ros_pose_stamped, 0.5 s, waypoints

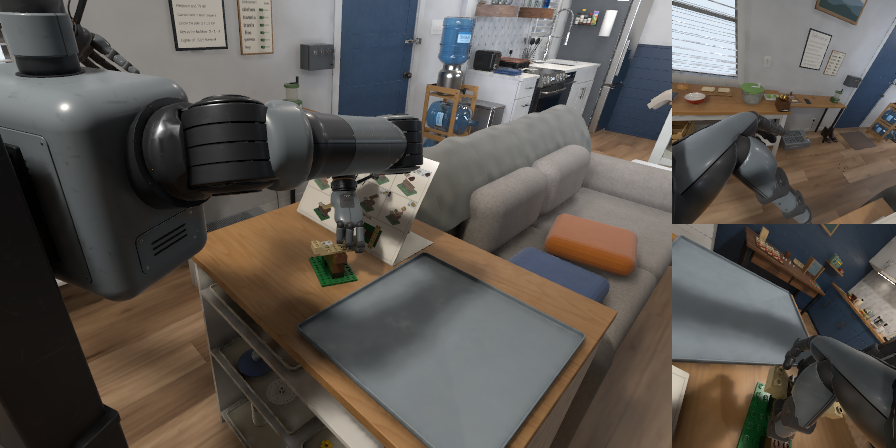R 530 -207 90, 0 1 -100, -86 -51 0, 27, tips 17 16 107, 27 76 109, 6 44 75, -13 40 67. L 440 349 467, 66 -33 -67, -41 -91 5, 96, tips 17 13 122, 29 -106 123, 6 -107 125, -18 -107 121. Base. Camera -263 -501 617, 81 34 -48, 41 -91 4
right_pose: {position: {x: 0.5302, y: -0.2068, z: 0.0904}, orientation: {x: -0.869, y: 0.495, z: 0.002, w: 0.004}}
right_gripper: {position: 0.0274}
right_thumb: {thumb_x: 0.0172, thumb_y: 0.0163, thumb_z: 0.1073}
right_index: {index_x: 0.0267, index_y: 0.0764, index_z: 0.1088}
right_middle: {middle_x: 0.0056, middle_y: 0.0441, middle_z: 0.0748}
right_ring: {ring_x: -0.0131, ring_y: 0.0400, ring_z: 0.0666}
left_pose: {position: {x: 0.4399, y: 0.3494, z: 0.4674}, orientation: {x: 0.895, y: -0.183, z: 0.392, w: 0.106}}
left_gripper: {position: 0.0960}
left_thumb: {thumb_x: 0.0168, thumb_y: 0.0126, thumb_z: 0.1220}
left_index: {index_x: 0.0291, index_y: -0.1060, index_z: 0.1235}
left_middle: {middle_x: 0.0056, middle_y: -0.1069, middle_z: 0.1246}
left_ring: {ring_x: -0.0180, ring_y: -0.1070, ring_z: 0.1210}
base: {forward: 0.0000, left: 0.0000, turn_left: 0.000}

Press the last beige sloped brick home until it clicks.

right_pose: {position: {x: 0.5230, y: -0.2217, z: 0.1866}, orientation: {x: -0.705, y: 0.706, z: -0.047, w: 0.051}}
right_gripper: {position: 0.0275}
right_thumb: {thumb_x: 0.0171, thumb_y: 0.0157, thumb_z: 0.1072}
right_index: {index_x: 0.0269, index_y: 0.0765, index_z: 0.1088}
right_middle: {middle_x: 0.0056, middle_y: 0.0441, middle_z: 0.0744}
right_ring: {ring_x: -0.0132, ring_y: 0.0401, ring_z: 0.0662}
left_pose: {position: {x: 0.4398, y: 0.3493, z: 0.4675}, orientation: {x: 0.895, y: -0.183, z: 0.392, w: 0.106}}
